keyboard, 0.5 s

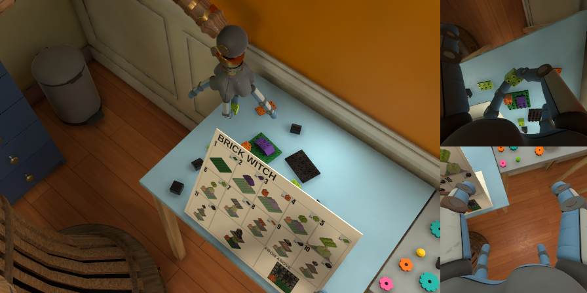R 169 961 94, 45 87 20, -15 29 -94, 195, tips 0 -110 179, 109 0 179, 0 109 179, -109 0 179. L 15 1130 813, 1 100 0, 30 0 95, 25, tips 0 22 178, 133 0 168, 0 -23 179, -131 0 170. Base. Camera 1198, -2 86 51, 100 2 0

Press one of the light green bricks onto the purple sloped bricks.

R> d1 f1 s1 L> d77 r2 s92 e29 x15 index -12 0 7 ring 3 0 2
